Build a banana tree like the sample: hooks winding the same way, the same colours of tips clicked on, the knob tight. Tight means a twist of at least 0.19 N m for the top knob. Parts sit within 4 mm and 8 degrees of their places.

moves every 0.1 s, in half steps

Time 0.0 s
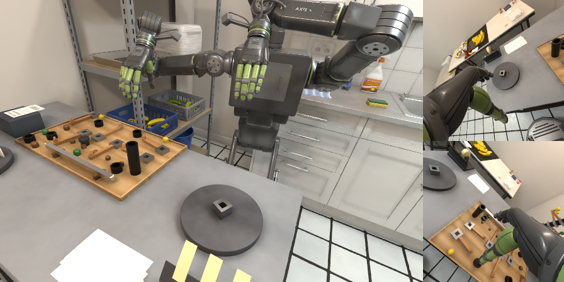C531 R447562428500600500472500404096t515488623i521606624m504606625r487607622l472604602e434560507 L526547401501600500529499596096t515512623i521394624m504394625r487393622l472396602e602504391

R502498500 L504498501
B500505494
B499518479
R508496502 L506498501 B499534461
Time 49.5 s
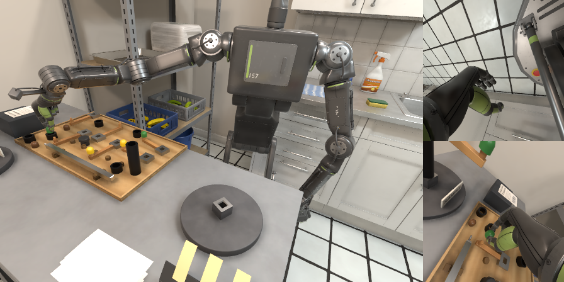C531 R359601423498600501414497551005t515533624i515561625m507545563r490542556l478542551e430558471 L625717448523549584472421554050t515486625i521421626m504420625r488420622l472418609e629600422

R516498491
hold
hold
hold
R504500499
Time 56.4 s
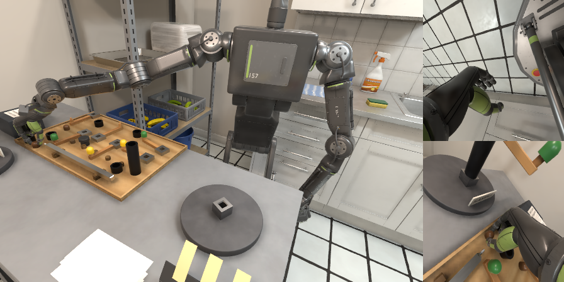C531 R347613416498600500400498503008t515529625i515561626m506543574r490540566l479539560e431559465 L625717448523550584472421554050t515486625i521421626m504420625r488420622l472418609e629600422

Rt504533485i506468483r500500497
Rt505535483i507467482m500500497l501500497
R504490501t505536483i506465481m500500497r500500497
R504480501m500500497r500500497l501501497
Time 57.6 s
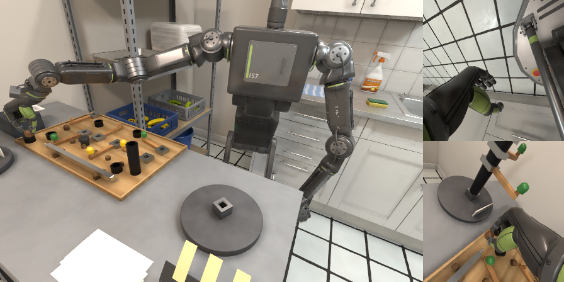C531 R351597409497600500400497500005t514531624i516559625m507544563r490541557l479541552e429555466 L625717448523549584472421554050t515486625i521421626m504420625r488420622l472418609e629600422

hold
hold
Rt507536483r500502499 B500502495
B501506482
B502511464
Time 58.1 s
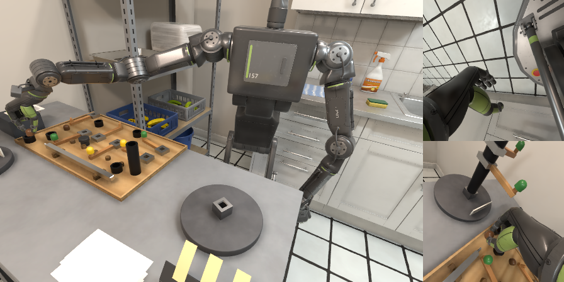C531 R350597413498600500400498503006t515531624i516559625m507545563r490543556l478541551e430555468 L625717446525549583473421555050t515486625i521421626m504420625r488420622l472418609e629600420

B504516449
B504520441
B504520440
B504518445
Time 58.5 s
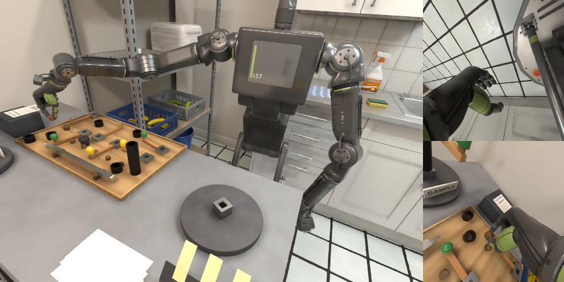C531 R350596441497600500401497517006t515531624i516559625m507545563r490543556l478541551e438555487 L627717434537550579481421558050t515486625i521421626m504420625r488420622l472418609e626600406

B503514457
B501508475
hold
hold
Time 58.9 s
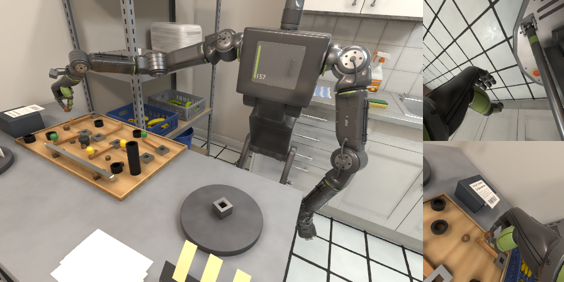C531 R353596462497600500404497528006t515531624i516559625m507545563r490543556l478541551e444555495 L627717424545549574488421560050t515486625i521421626m504420625r488420622l472418609e624600398

hold
hold
hold
hold
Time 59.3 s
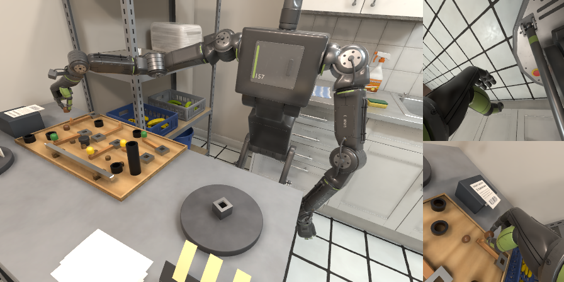C531 R353597462497600500404497527006t515531624i516559625m507545563r490543556l478541551e444555495 L627717425545549574488421560050t515486625i521421626m504420625r488420622l472418609e624600399

hold
hold
hold
hold
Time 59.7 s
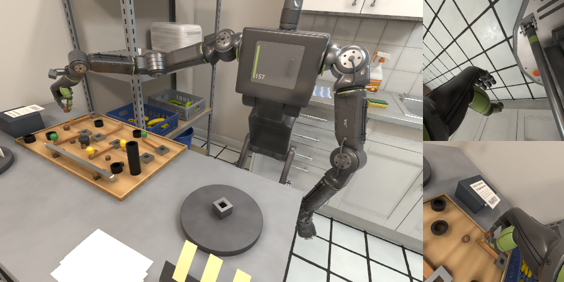C531 R353597462497600501404497527006t515531624i516559625m507545563r490543556l478541551e444555495 L627717425545549574488421560050t515486625i521421626m504420625r488420622l472418609e624600399

R504502501
R506508499
R510516500
R510520500502500502500
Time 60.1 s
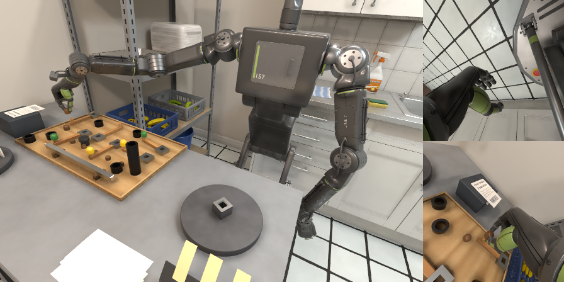C531 R353599461497600500404497527006t515531624i516559625m507545563r490543556l478541551e444556496 L627717425545549574488421560050t515486625i521421626m504420625r488420622l472418609e624600399

R510518500
R508514500
R506508501
R504502501
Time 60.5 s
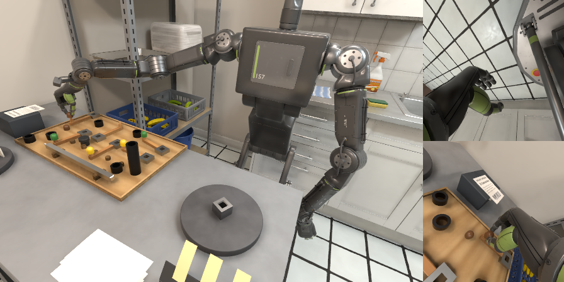C531 R354603462496600501404496527006t515531624i516559625m507545563r490543556l478541551e445558497 L627717425545550574488421560050t515486625i521421626m504420625r488420622l472418609e624600399

hold
hold
hold
R504500501
R502504502
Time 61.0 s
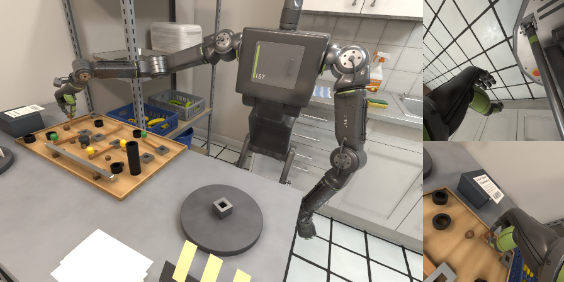C531 R355603462496600501404496527006t515531624i516559625m507545563r490543556l478541551e445558497 L627717425545550574488421560050t515486625i521421626m504420625r488420622l472418609e624600399

R502508502500500498500
R502510502
R504514503
R504520501
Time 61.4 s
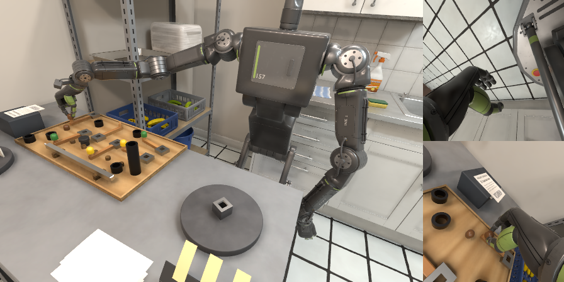C531 R354605462497600501404497527006t515531624i516559625m507545563r490543556l478541551e445558496 L627717425545550574488421560050t515486625i521421626m504420625r488420622l472418609e624600399

R504528501
R502532500
R502532500
R504534501502500498500t504536483i507466481
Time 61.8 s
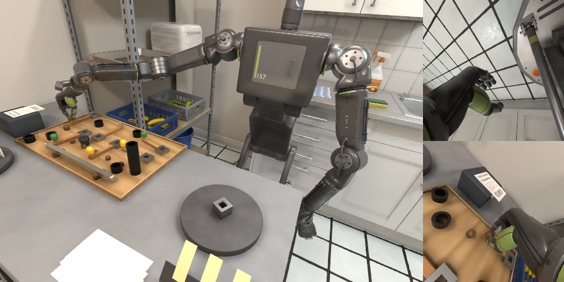C531 R354606462496600501404496527006t515531624i516560625m507545563r490543556l478541551e445559495 L628718425545550574488421560050t515486625i521421626m504420625r488420622l472418609e624600399

R504536501
hold
hold
R502524500t502519494i503481493
R502514500t501500500i500499500
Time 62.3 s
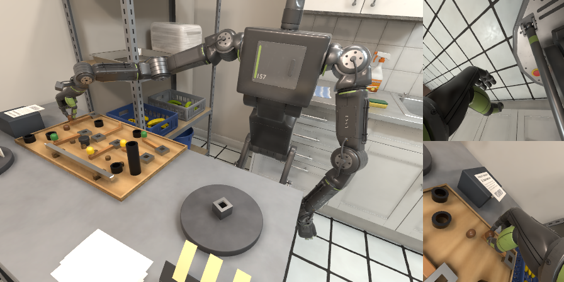C531 R354606462496600501404496527006t514531624i515561625m507545563r490543556l478541551e445559495 L628718425545550574488421560050t515486625i521421626m504420625r488420622l472418609e624600399

R502506500t500498500i500502500
R504500503t500496500i500504500
R504496503t501491500i500510500m500500502r500499502l500499502
R502492500t501498500i500503500m500499505l501498502
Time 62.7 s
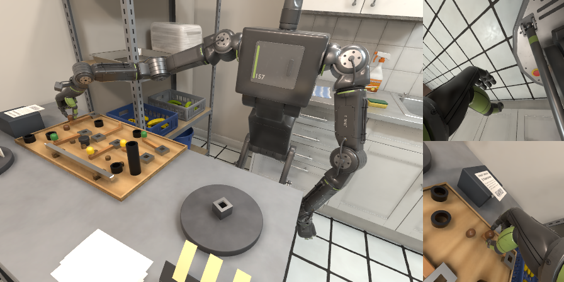C531 R354607462497600502404497527014t515526624i515566626m507545563r490543556l478541552e445559496 L627717425545549574488421560050t515486625i521421626m504420625r488420622l472418609e624600399

R504484499t501495500i500506500m500500506r500498506l501498505
R504478499t500498500m500500506r500499504l500500504
R502472498500498500500m499500505l500500503
R502466492500494500500m499499504r500500502l500500502
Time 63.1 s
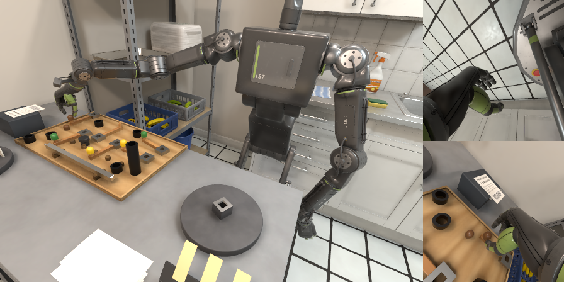C531 R354602461497600502404497526020t515522624i515572626m506544572r490541562l478540557e445558496 L627717425545550574488421560050t515486625i521421626m504420625r488420622l472418609e624600399

R504470480500486500500m500500503
R505478468498480498500m500500502r500500502l500500502
R504490462498476498500r500500502
R504502462500474498500l500500502
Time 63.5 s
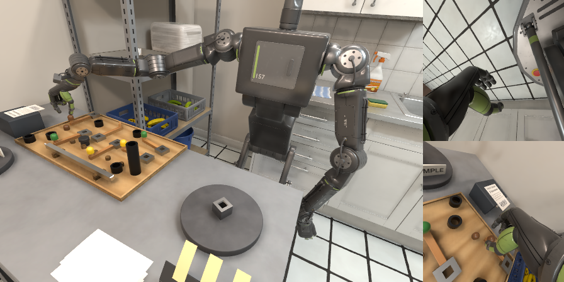C531 R355599455498600501401498513020t515522624i515572626m506544574r490541564l478539558e444557495 L627717425545550574488421560050t515486625i521421626m504420625r488420622l472418609e624600399

R504506470500478498500r500500502l501500501
R504502480500486498500
R504498491r500499501
hold
